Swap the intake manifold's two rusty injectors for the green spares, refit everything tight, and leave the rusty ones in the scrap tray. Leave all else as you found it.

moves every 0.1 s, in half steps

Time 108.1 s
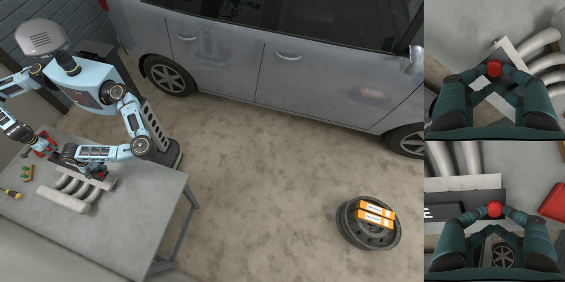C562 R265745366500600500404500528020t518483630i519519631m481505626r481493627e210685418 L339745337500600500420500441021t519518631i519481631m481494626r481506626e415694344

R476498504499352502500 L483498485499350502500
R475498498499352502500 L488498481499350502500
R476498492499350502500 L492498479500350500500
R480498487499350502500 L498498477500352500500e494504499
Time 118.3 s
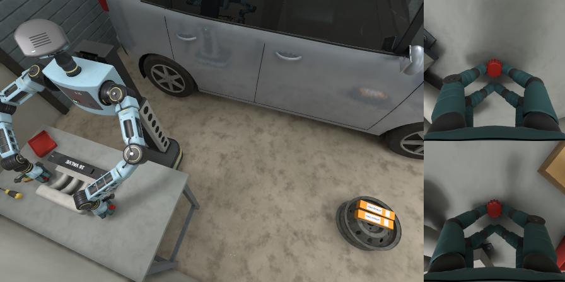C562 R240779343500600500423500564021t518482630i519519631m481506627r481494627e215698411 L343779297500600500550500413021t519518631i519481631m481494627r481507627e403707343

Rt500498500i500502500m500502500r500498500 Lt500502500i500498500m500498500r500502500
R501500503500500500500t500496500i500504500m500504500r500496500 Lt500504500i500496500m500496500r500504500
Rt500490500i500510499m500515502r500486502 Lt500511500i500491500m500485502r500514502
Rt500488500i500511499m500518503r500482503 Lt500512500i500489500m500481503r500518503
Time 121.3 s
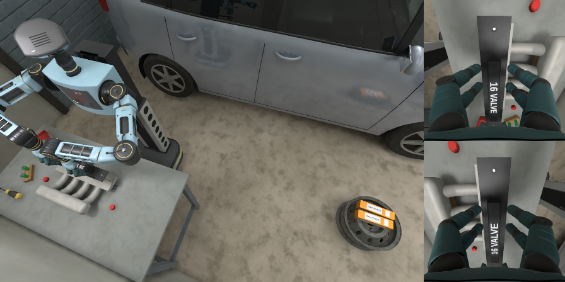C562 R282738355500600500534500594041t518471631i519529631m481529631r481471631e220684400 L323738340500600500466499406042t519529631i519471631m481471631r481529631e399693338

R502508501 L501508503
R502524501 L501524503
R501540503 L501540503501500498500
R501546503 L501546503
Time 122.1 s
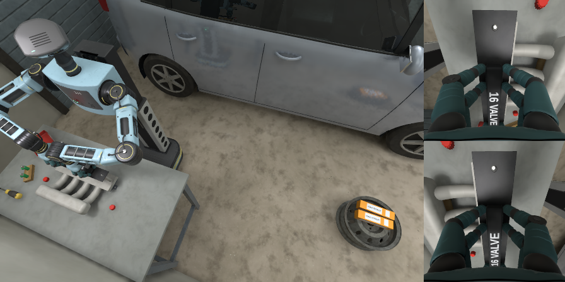C562 R282745355500600500534500594026t518479632i519521632m481521632r481479632e221687400 L323746340500600500466500406026t519521632i519478632m481478632r481521632e399697339

Rt500512494i500481492m500481492r500519492 L501502503t500488494i500519492m500521491r500481492
Rt500520490i500470485m500471485r500529485 Lt500480491i500530485m500531484r500470485
Rt500520491i500470485m500471485r500530485 Lt500480491i500530485m500531484r500470485
Rr500529485
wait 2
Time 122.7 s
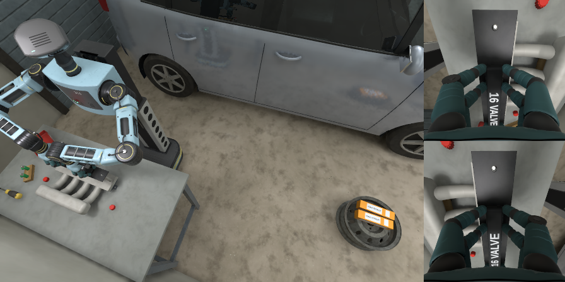C562 R282746355500600500534500594023t518480630i519520631m481520631r481480631e221687400 L323746340500600500466500406023t519520630i519480631m481480631r481520631e399697339

R501492503 L502492501
R501482503 L502482504
R504464512 L504464512
R509452527 L510452525
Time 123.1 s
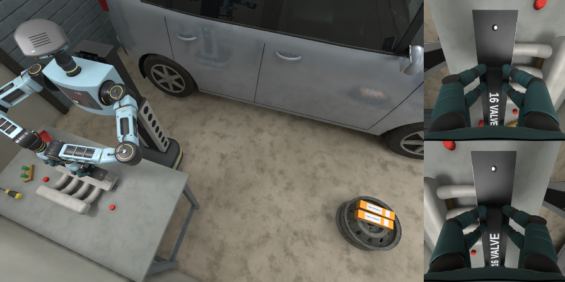C562 R282743355500600500534500594023t518480630i519520631m481520631r481480631e220686400 L323743340500600500466500406024t519520630i519480631m481480631r481520631e400696339

R522454559 L522454559
R537464592 L536464593
R545486616 L545486616
R548512620 L548512620
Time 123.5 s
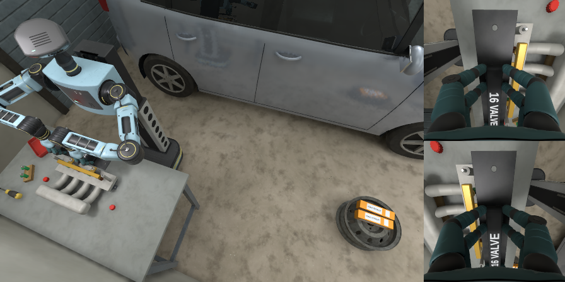C562 R288738370500600499534501594023t518480630i519520631m481520631r481480631e219684402 L329738356500600499466499406023t519520630i519480631m481480631r481520631e402694339

R540546605e497520505 L540546605
R532578584 L532578584
R520606555 L521606556
R513622532 L513622532
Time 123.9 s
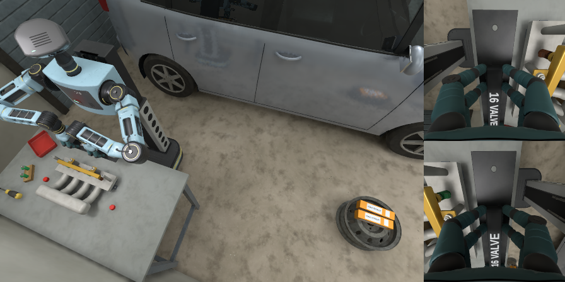C562 R292751383500600500534500594023t518480630i519520631m481520631r481480631e219689403 L334751368500600500466500406023t519520630i519480631m481480631r481520631e404701342

R507630516 L507630516
R503628507 L505630508
R502614504 L502614504
R501592503e512538503 L502592504
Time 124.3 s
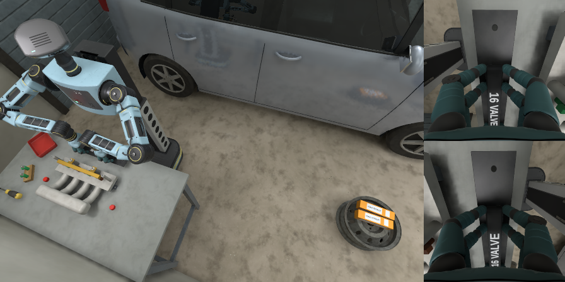C562 R293772384500600500534500594023t518480630i519520631m481520631r481480631e221700404 L334772369500600500466501406023t519520630i519480631m481480631r481520631e406710346

R501562503e509524501 L501562503
R501536503t500514495i500477490m500478490r500522490e506512499 L501538503t500486495i500522491m500523490r500477490
R501518503t500505499i500492498m500492498r500508498 Lt500495498i500508497m500508497r500492497
R501506503t500499500i500501500m500501500r500499500 Lt500501500i500499500m500499500r500501500
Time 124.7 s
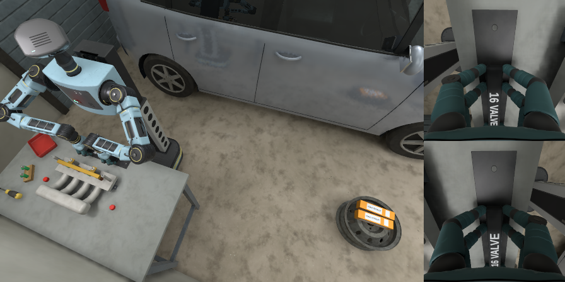C562 R293779384500600500534500594025t518480630i519521631m481521631r481479631e222703404 L334779370500600500466500406025t519521630i519479631m481479631r481521631e406713347

Rt500497500i500503500m500503500r500497500 Lt500503500i500497500m500497500r500503500
Rt500495500i500505500m500505500r500495500 Lt500505500i500495500m500495500r500505500
Rt500492500i500508500m500507500r500493500 Lt500508500i500492500m500492500r500508500
Rt500494500i500506500 Lt500506501i500494500m500494500r500506500
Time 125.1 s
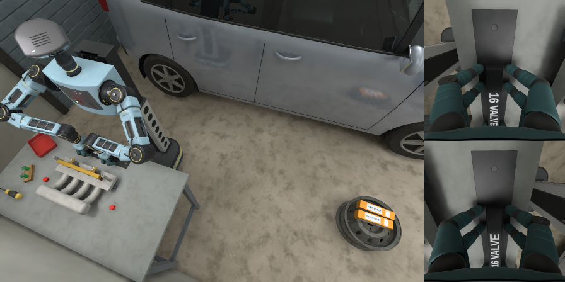C562 R293779384500600500534500594038t518473631i519527631m481527631r481474631e222703404 L334779370500600500466500406038t519527630i519473631m481473631r481527631e406713347

Lt500503501
Ri500501500 Li500499500m500499500r500501500
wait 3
R500496500 L502484501500504500500
R499492502t500504501i500495500m500495500r500505500 L501466503500512500500t500495500i500505500m500505500r500495500e499480490
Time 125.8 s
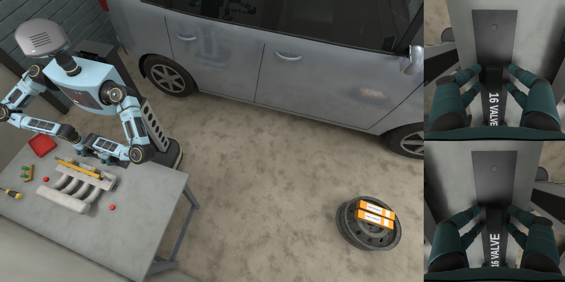C562 R293779384500600500534500594042t518471631i519529631m481529631r481471631e222703404 L334778370500600500465500406042t519529631i519471631m481471631r481529631e406712347

R501486503500502500500 L501434503497534501500e496462481
R501480503t500504500i500495500r500505500 L499408502496562500500t500494500i500505500m500505500r500495500
R502470501498506499500t500505500i500495500m500496500r500505500 L500390500497592498500t500494500i500505500m500505500r500495500
R500462500498508499500t500505500i500495500m500496500r500505500 L500382500495612497500t500494500i500505500m500505500r500495500
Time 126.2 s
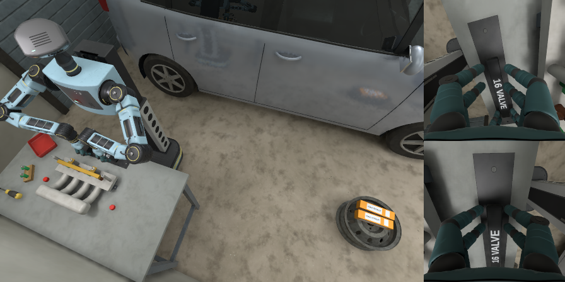C562 R293776384500600500535500594031t518476631i519524631m481524631r481477631e222702404 L334765369500600498439499421029t519522631i519477631m481477631r481523631e405705343

R499452497497514501500t500505500i500495500m500496500r500505500 L499388497494624494500t500494500i500505500m500505500r500495500
R498446496497518501500t500505500i500495500m500496500r500505500 L497398493494630494500t500494500i500505500m500505500r500495500
R498442492496526500500t500505500i500495500m500496500r500505500 L494416487495632492500t500494500i500505500m500505500r500495500
R499438487494530499500t500505500i500495500m500496500r500505500 L491432480494632491500t500494500i500505500m500505500r500495500
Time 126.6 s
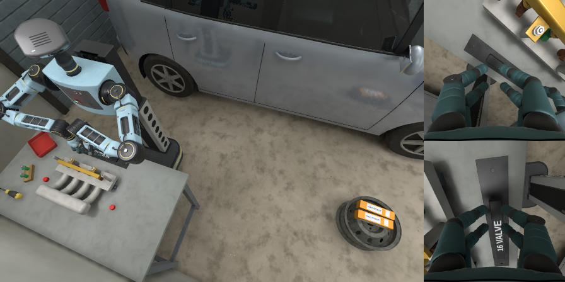C562 R292767383500600498545502590019t518482631i519518631m481519631r481482631e220699405 L334747368500600495402499482016t519515631i519482631m481482631r481518631e403694339

R496438481494536499500t500505500i500495500m500496500r500505500 L488450474495630490500t500494500i500505500m500505500r500495500
R496440476494542499500t500505500i500495500m500496500r500505500 L486462470495630490500t500494500i500505500m500505500r500495500
R493446470492546497500t500505500i500495500m500496500r500505500 L485474464496630488500t500494500i500505500m500505500r500495500
R493450462490548496500t500505500i500495500m500496500r500505500e497480498 L485480464496630488500t500495500i500505500m500505500r500495500
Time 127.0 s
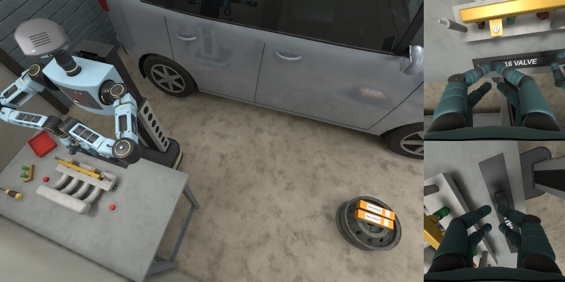C562 R292757379500600494564504577007t518488631i519512631m481515631r481488631e219696405 L331740363501600492416506554003t519507631i519488631m481488631r481512631e401688338

R491454459490550496500t500505500i500495500m500496500r500505500e498478496 L482486461495630485500i500505500m500505500r500495500
R489460453490552496500t500505500i500495500m500496500r500505500 L483490459495630485500i500505500m500505500r500495500
R490464449492554495500t500505500i500495500m500501500r500505500 L482496458495630485500i500505500m500505500r500495500
R489470446490554494500t500503499i500496498m500497499r500504499 L483498456496630483500t500497499i500504499m500503499r500497499e492478497
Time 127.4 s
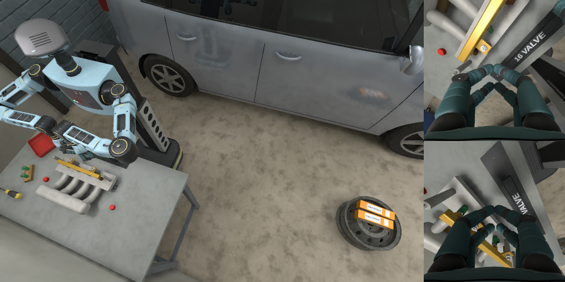C562 R290750371500599489584506554000t518494632i519508632m481511631r481494631e219693404 L329739356502599488477512597000t519505632i519492632m481493631r481507631e399685337

R487474445490552494500t500508496i500487494m500488496r500511495 L482500458495630482500t500495498i500506498m500505498r500495498
R487478445491552492500t500504498i500493497m500494498r500504498 L483502459496630481500t500496498i500505498r500496498
R488482448491548492500i500494498m500496499 L483504459496630481500
R490486451491544492500 L483508459495630478500r500496498
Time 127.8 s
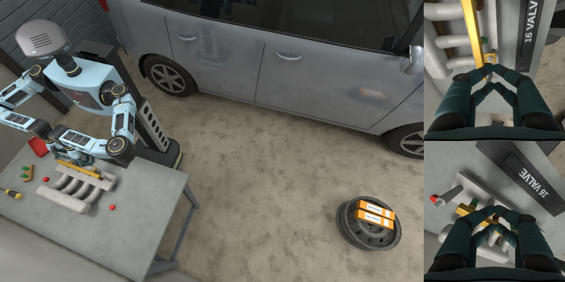C562 R288746361501599484596504526000t518495631i519507631m481509630r481496630e219693403 L326739348503599484550512586000t519505631i519492632m481493631r481506631e398682337

R491488459493536493500i500495498 L483516463496628476500t500496498i500505497m500505498
R492492467494530494500 L485522467496622476500i500506497r500495498
R494494475495522497500t500503499e502494497 L491526478497600482500t500497498i500505497
R496496483495516497500 L493522484497574486500r500496498
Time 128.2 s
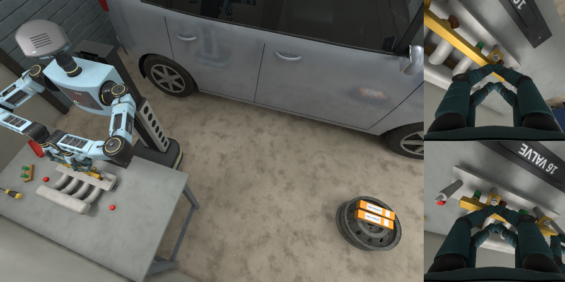C562 R287745355501598480600501507000t518494631i519507631m481509630r481496630e220693402 L323742342503598481594503533000t519504631i519492631m481494631r481506631e396681337

L499516494498544492500
hold
R500498500 Li500504498m500504498
Rt500502499
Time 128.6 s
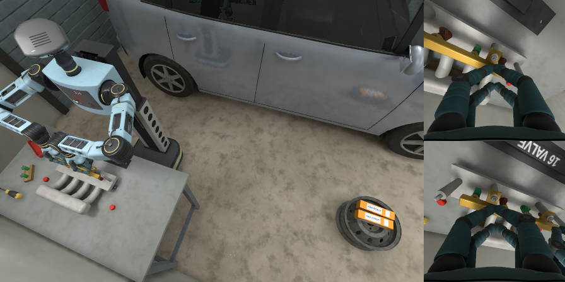C562 R286744354501598479600500503000t518494631i519507631m481509630r481496630e220692403 L323744341503598480599500514000t519505631i519492631m481494631r481507631e395681337

hold
Ri500496498 Lt500498499m500504498
R501508503500508500500t500502498 L499506502500510500500
R498524503500524500500 L496522500500528500500
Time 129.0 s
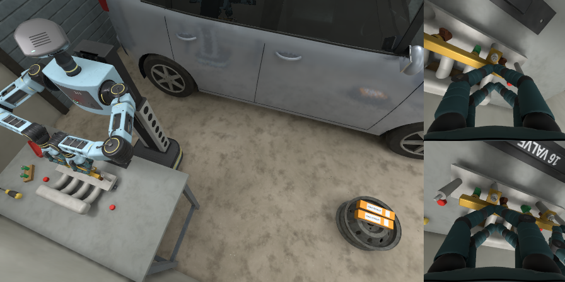C562 R286745353500598479600500501000t518494631i519507631m481509630r481496630e220692403 L323745341502598480599500511000t519505631i519492631m481494631r481506631e395681337

R496536502500530500500i500496498 L496534500500534500500
R498540503500524500500 L497540501
R503532502500486500500 L503532502500486500500
R512520503500430500500 L511518505499432502500
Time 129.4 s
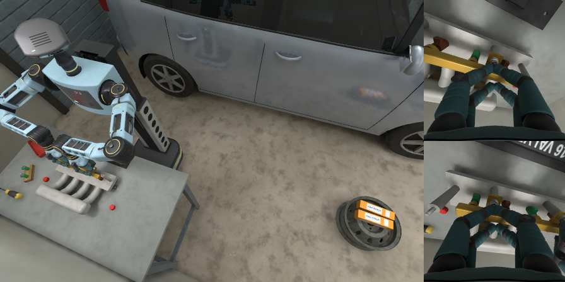C562 R286750354499598479600500496000t518494630i519505630m481509630r481496630e220695402 L322750341501598480600500505000t518504630i519492631m481494631r481506631e396683337

R517510506500384500500t500505498i500493497m500493497r500507497 L516514508500384500500t500493497i500512494m500512494r500488494
R519510507500358500500t500512495i500485492m500484492r500515492e487486513 L518514509500358500500t500488494i500521488m500521488r500480488
R519510512500348500500t500517492i500478486m500477487r500522486 L516512512498348499500t501487492i500523485m500523485r500477485
R517510515500346500500 L512512515498346499500i500522486m500522486r500478486
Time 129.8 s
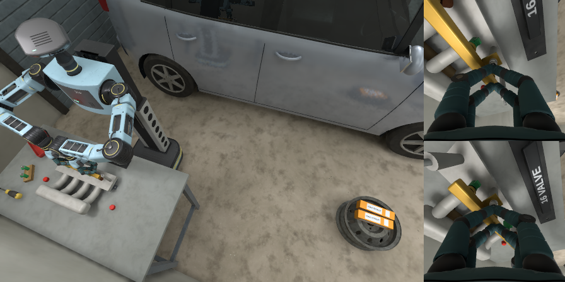C562 R290750355513598485573501568000t518494630i519505630m481507630r481497630e218693404 L326750343515598487567500574000t518503628i519493630m481495630r481505630e392686336

R513510517501346498500i500477486 L510510518498346499500t501486493
R509510520501346498500 L506510520498346499500t501485493i500523487
R505510522499346497500t501518492 L502510520499344497500m500522486e501520503
R502510523500346496500 L497510519499344497500t501485493
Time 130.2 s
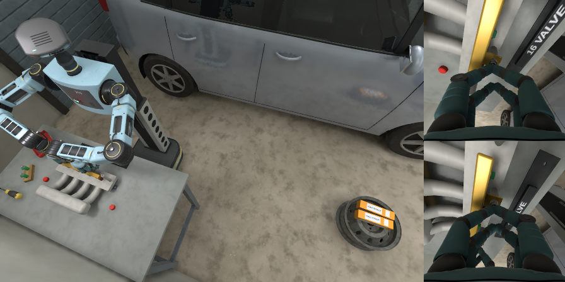C562 R291750359519598501494500600000t518494630i519505630m481507630r481497630e219692403 L327750346519598504485499599000t518503628i519492630m481495630r481505630e391690337

R496510521502346497500 L493510519499344497500t501485493i500524486r500478486
R492510521503346499500i500476486 L489510517499344497500
R487510520503346499500 L487510513501344498500t501485493i500525486
R485510517503346499500 L485510509502344497500t501484493m500523486r500477486
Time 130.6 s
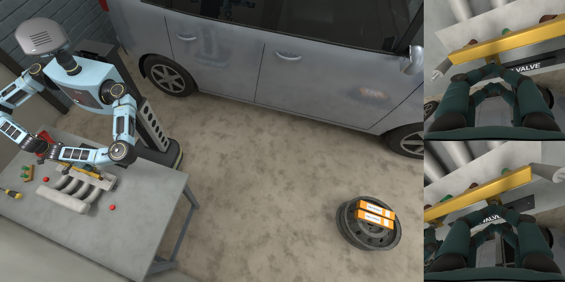C562 R289750362511598516419500558000t519495630i519506630m481507630r481497630e222691399 L324750350509598517414499551000t518502629i519492630m481495630r481505630e395693338

R481510512504344498500t500517491e521490473 L482510505502346497500
R479510508504344498500e520486475 L483510501504344498500i500526486
R479510503504346500500 L485512498504344498500
R479510499503346502500 L485512493503344499500
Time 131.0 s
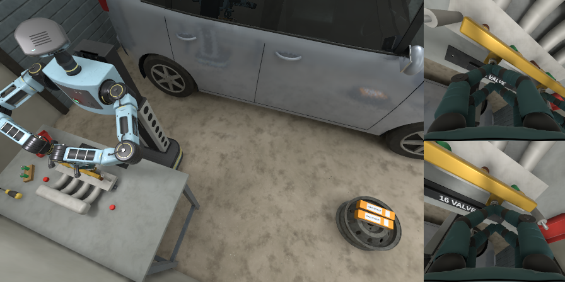C562 R285750363495598518403500474000t519495630i519506630m481507630r481497630e225688395 L320750349492598518406499466000t518502630i519492631m481495630r481505630e400695339

R481510493503346502500 L486512491503346499500
R483510489503346502500 L489512488504346500500e524508508
R486510484503346502500 L492512486506344501500
R490510482503346502500 L496512483506344501500
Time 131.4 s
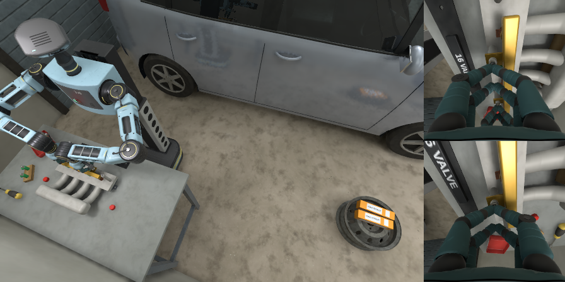C562 R282750360482598507459499409000t518495630i519506630m481507630r481497630e227686393 L317750346480598505467498406000t518502630i519492631m481495630r481505630e404696340

R496510481503344502500 L502512482504344500500t500486492
R499510478502344504500 L506512483503344502500
R506510480502344504500 L512512484503346502500t501486492
R509510482501346503500 L516512486502344501500t502485493i500524487m500521488r500479488
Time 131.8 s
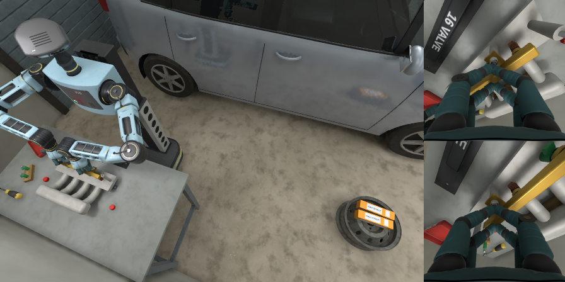C562 R282750356482598490545499411000t518495630i519506630m481507630r481497630e225683395 L318750342483598489552499415000t517502629i519492631m481495630r481505630e404698341

R510510485501372503500 L515510491502372501500t502489496i500518491m500516492r500484492e481516500
R507510493501420503500 L511510497502418501500t502493498i500512495m500509496r500490496
Lt502496499i500509496m500506497r500494497
R501510498499488502500 Li500509496
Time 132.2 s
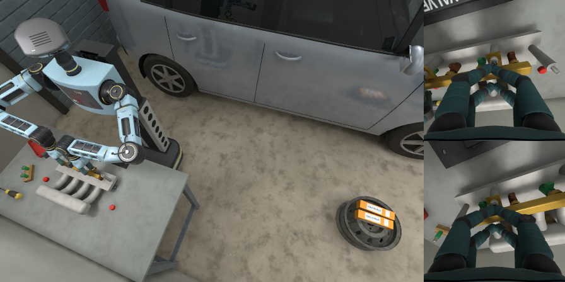C562 R284750355488598484580500440000t518495630i519506630m481507630r481497630e223681397 L319750341489598482585500447000t517501630i519490632m481494631r481506630e401700340

Lt502497499m500506497r500494497
R500510500 L503512507500498500500i500509496
Lr500494497
Lt502498499m500506497
R500508500r500521487 L501510506t501498499i500508496m500505497r500495497
R500500500t500511495i500483491m500484492r500514492 L503502507t501502500i500505497m500502498r500498498
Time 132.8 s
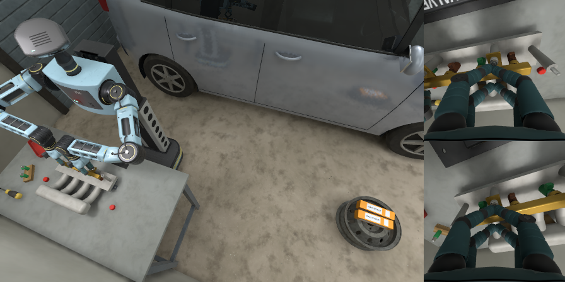C562 R284750355488598484580500440000t518495630i519506630m481507630r481497630e223681397 L319750341489598482585500448000t516502629i519490631m481494630r481506630e401700340

R499490502499508502500t500501498i500496497m500496498r500501498 L501492506500508500500t501509501i500498499m500496500r500504500
R496488507499548502500t500493500i500506500m500504501r500492501 L498492511500548500500t501514501i500494500m500492501r500508501
R493490512499596502500t500493501i500507501m500505501r500491501e513500482 L493492515500596500500t501513501m500492501r500508501
R493494519500632500500e520506479 L491496518500632500500t501506501i500496501m500495501r500505501
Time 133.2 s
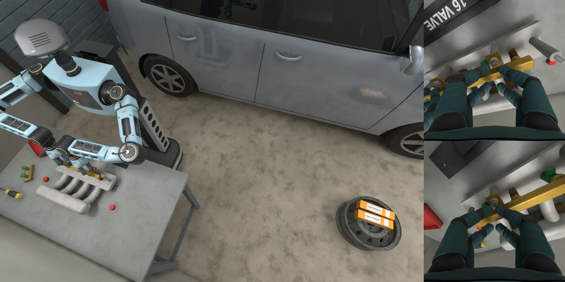C562 R282749355483598488557500418005t518489631i519510631m481511630r481490631e224681396 L318749342485598487564500423013t517515630i519485631m481487631r481513631e402699340

R493498522500646500500e519510481 L492498521502646501500i500499500
R497500524499650502500 L496498521502650501500t501499500
R501500524499652502500 L500498523499652502500t501498500i500501500r500499500
R507500523499652502500 L504498524499652502500m500501500
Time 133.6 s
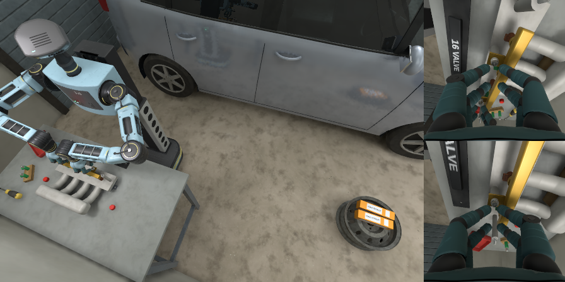C562 R282749359480598506473500404008t518488631i519512631m481512631r481487631e227683393 L318749346480598504482500402013t519514631i519485631m481486631r481514631e405697341

R511500521500652500500 L508500521499654502500i500501500
R514500518500652500500 L512500519500654500500i500501500
R517500515500654500500t500505500i500495500m500496500r500505500 L515500517500654500500t500496500i500505500m500505500r500496500
R519500512500654500500 L519500512500652500500t500495500m500505500r500495500
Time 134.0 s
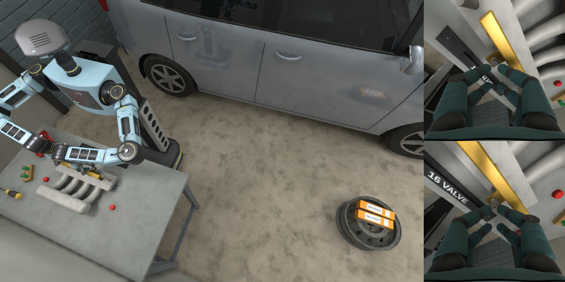C562 R285749362492598519408500460004t518490631i519511631m481511631r481489631e226687394 L320749349490598518412500452008t519512631i519488631m481489631r481512631e402696340

R522500507500652500500t500506500i500495500m500496500e484510518 L521500508500652500500i500505500m500505500
R522500502500652500500t500505500i500495500m500496500r500505500e483506520 L521500504500652500500t500495500i500505500m500505500r500495500
R521500497500652500500i500496500m500496500r500505500 L522500499500654500500t500495500i500505500m500505500r500495500
R519500493500652500500t500503499i500496499m500498500r500502500 L520498494500654500500t500499500i500501500m500501500r500499500
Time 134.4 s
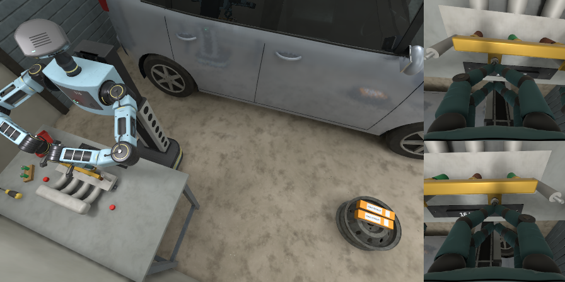C562 R289749362509598518411500545000t518494632i519507632m481507631r481493631e223688397 L324749349507598519407500537000t519507631i519493632m481493632r481507631e397694338

R516500489500652500500t500505498i500493497m500495498r500505498 L518498490500652500500t500495498i500508497m500509497r500492497e469480493
R512500484500654500500 L516500486500652500500t500489494i500518491m500518491r500483491
R511500483500654500500i500493497m500494498 L511500483500652500500t500484491i500525485m500525485r500475485
R506498480500652500500i500493497m500495498r500505498 L507500481500654500500t500490495i500517491m500517491r500483491
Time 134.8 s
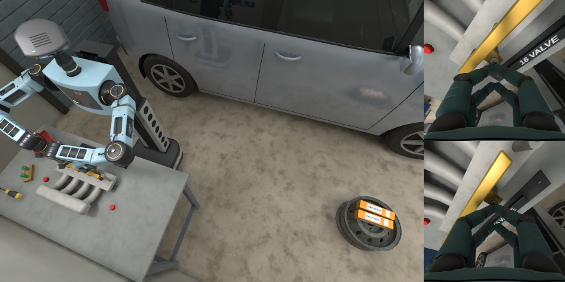C562 R291749359519598504479500598000t518495632i519507632m481507631r481494631e219689402 L326749347519598506470500595000t519505630i519495631m481495631r481506631e392691337

R501498479498652499500 L503498481498654499500t500497499i500506497m500506497r500494497
R496498481498652499500 L497498482498652499500t500499500i500503498m500503498r500497498
R492500483498654499500t500504498e497498505 L493498481498652499500t500499499
R488500485499654497500i500494497 L489500484500652500500
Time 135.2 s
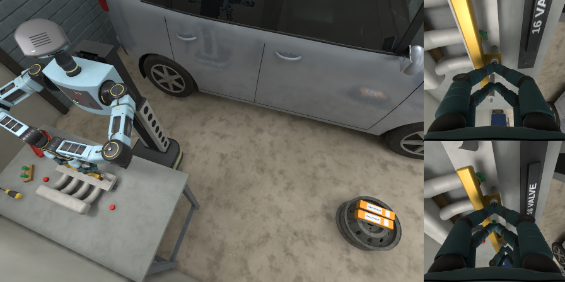C562 R290749355516598487562501578000t518495632i519507632m481507631r481494631e218690404 L326749343517598488555500583000t519506630i519493631m481494631r481507631e391688336

R486500489500654500500 L487500487500652500500i500504498
R483500494500652500500t500503498 L484500492500652500500
R482498496500644500500 L483498494498644499500m500504498
R487498499498604499500r500504498 L488498497498604499500
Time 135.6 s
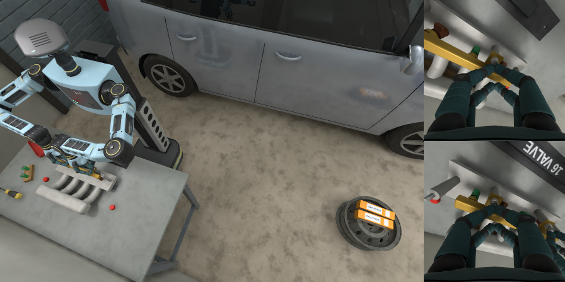C562 R286749354501598480600500504000t518494631i519507631m481507631r481494631e219691403 L323749341502598479599500513000t519507630i519494631m481494631r481507631e395685337

Rm500496498 Lt500499499
R498500503500522500500i500495498 L496500502500522500500r500497498
hold
Rt500503499
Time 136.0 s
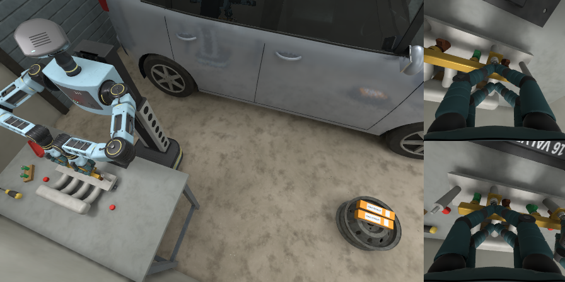C562 R286749354498598480599500488000t518494631i519507631m481507631r481494631e220692402 L322749341499598479600500497000t519507630i519494630m481494631r481507630e396684337

L502498501
L502498501
Rt500503498 Lt500498500
R500502500 L501502503
R500510500t500502498i500496497e501498498 L501510503
R502520501499492502500t500502499i500496498 L503520502500490500500m500503498
